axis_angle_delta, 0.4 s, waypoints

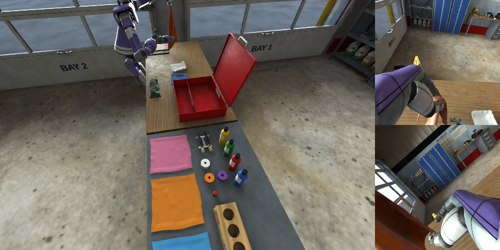R 415 -25 1048, 50 82 -27, 85 -52 1, 13, tips 15 27 124, 15 67 125, 6 43 74, -10 40 66. L 432 70 1306, -8 -63 -77, -95 -19 24, 0, tips 15 -41 123, 18 -54 124, 6 -45 63, -10 -43 55. Base. Camera 262 -1851 1734, 10 64 -76, 98 -18 -2

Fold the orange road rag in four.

right position: 1.3 1.9 -0.7; rotation: 0.46 0.43 0.78 0.1; gripper: 1.4; thumb: 0.0 0.0 0.0; index: 0.0 0.1 0.0; middle: 0.0 0.0 0.0; ring: 0.0 0.0 -0.1
left position: -0.1 -0.1 0.0; gripper: 0.0; thumb: 0.2 -1.5 -0.6; index: 0.2 1.5 -0.7; middle: 0.0 0.0 0.0; ring: 0.0 0.1 0.1
base: 0.0 0.0 0.0
